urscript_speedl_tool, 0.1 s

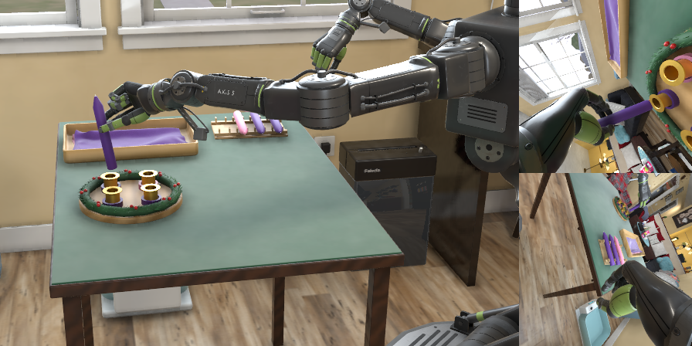R 193 619 2252, -19 97 15, -62 0 -78, 5, tips 15 32 124, 16 61 125, 6 44 74, -10 40 66, -22 39 60. L -316 561 1641, -88 44 -18, 20 -1 -98, 15, tips 15 -32 124, 24 -62 125, 7 -63 125, -10 -43 56, -22 -41 51. Base. Camera 720, 0 38 93, 100 -1 0

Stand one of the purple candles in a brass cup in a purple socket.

speedl(in_tool([0.000, 0.000, 0.000, 0.00, 0.00, 0.00]), a=5) # right
rq_move(241) # right
set_thumb([0.000, 0.000, 0.000]) # right
set_index([0.000, 0.000, 0.000]) # right
set_middle([0.000, 0.000, 0.000]) # right
set_ring([0.000, 0.000, 0.000]) # right
set_little([0.000, 0.000, 0.000]) # right
speedl(in_tool([0.008, -0.002, 0.036, 0.00, 0.00, 0.00]), a=5) # left
rq_move(254) # left
set_thumb([0.000, 0.000, 0.000]) # left
set_index([0.000, 0.000, 0.000]) # left
set_middle([0.000, 0.000, 0.000]) # left
set_ring([0.000, 0.000, 0.000]) # left
set_little([0.000, 0.000, 0.000]) # left
set_base([0.000, 0.000, 0.00])
